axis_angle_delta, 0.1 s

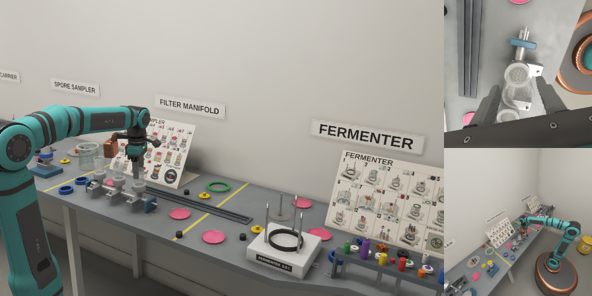R 491 211 152, 0 0 -100, -71 -70 0, 56. Base. Camera -167 -1050 745, 62 72 -33, 76 -64 3

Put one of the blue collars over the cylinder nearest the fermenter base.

position: 0.0 -0.2 2.4; rotation: -0.07 0.12 -0.99 0.5
base: 0.0 0.0 0.0
